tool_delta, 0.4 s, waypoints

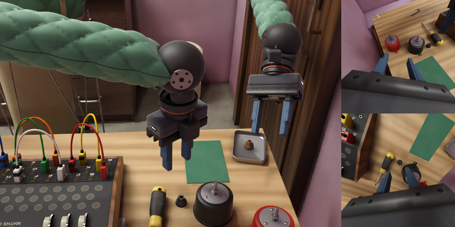R 10 511 546, -1 100 0, 78 1 63, 38. L 206 492 612, -21 61 -77, -83 30 46, 50. Camera 1399, 0 59 81, 100 1 0

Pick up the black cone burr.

R489504574500499500500 L534473510507541460500
